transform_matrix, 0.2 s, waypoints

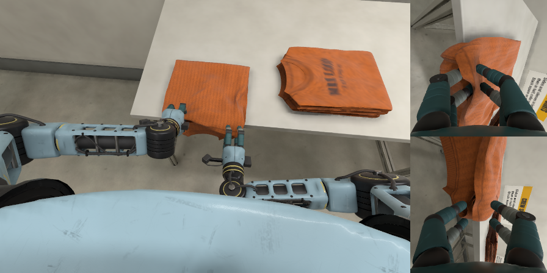R 382 -59 815, 94 1 -35, 35 0 94, 39, tips 18 -28 131, 19 28 131, -19 28 130, -19 -28 131. L 431 128 836, 73 1 -68, 68 -1 73, 2, tips 19 2 130, 19 -16 130, -19 -10 129, -19 9 129. Base. Head 6 66. Camera 112 7 1392, 40 4 -91, 10 -99 0
right matrix: -0.005 0.348 0.937 0.382 1.000 -0.001 0.005 -0.059 0.002 0.937 -0.348 0.815; gripper: 0.039; thumb: 0.018 -0.028 0.131; index: 0.019 0.028 0.131; middle: -0.019 0.028 0.130; ring: -0.019 -0.028 0.131
left matrix: 0.000 0.684 0.730 0.431 1.000 -0.008 0.007 0.128 0.010 0.730 -0.684 0.836; gripper: 0.002; thumb: 0.019 0.002 0.130; index: 0.019 -0.016 0.130; middle: -0.019 -0.010 0.129; ring: -0.019 0.009 0.129
base: 0.000 0.000 0.000
head: 0.101 1.151

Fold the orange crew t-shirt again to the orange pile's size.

right matrix: -0.002 0.340 0.941 0.381 1.000 -0.006 0.004 -0.059 0.007 0.941 -0.340 0.815; gripper: 0.040; middle: -0.019 0.028 0.131
left matrix: 0.001 0.683 0.730 0.430 1.000 -0.007 0.006 0.122 0.009 0.730 -0.683 0.850; gripper: 0.000; thumb: 0.019 -0.018 0.118; index: 0.019 0.014 0.114; middle: -0.019 0.015 0.115; ring: -0.019 -0.016 0.114
head: 0.101 1.150
